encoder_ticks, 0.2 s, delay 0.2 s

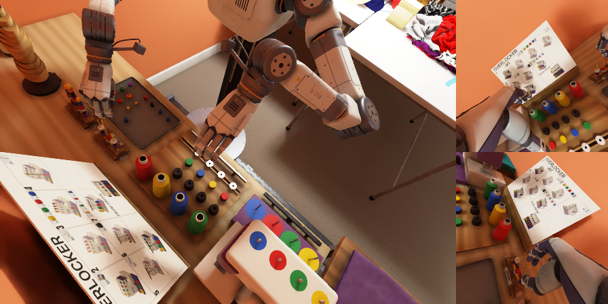R joints 55 27 -60 94 49 -66 16, 596 -36 937, 0 0 -100, 77 64 0, 25, tips 15 27 124, 24 67 125, 6 67 125, -10 41 64, -21 39 58. L joints 43 62 -30 126 55 -90 45, 501 291 1073, 0 0 -100, -100 0 0, 96, tips 15 12 123, 21 -106 124, 4 -106 125, -13 -107 122, -28 -104 102. Torso joints 745. Base. Camera 790 448 1550, -50 -19 -85, -65 73 22
2673,2354,1360,3113,2604,1294,2236,25,15,27,124,24,67,125,6,67,125,-10,41,64,-21,39,58,2540,2749,1712,3479,2669,1022,2558,96,15,12,123,21,-106,124,4,-106,125,-13,-107,122,-28,-104,102,745,0,0,2048

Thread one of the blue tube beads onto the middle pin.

2554,2457,1335,3214,2541,1378,2269,25,15,27,124,24,68,125,6,68,125,-10,40,65,-21,39,59,2540,2750,1712,3480,2669,1022,2558,96,15,12,123,21,-106,124,4,-106,125,-13,-107,122,-28,-104,102,745,0,0,2048
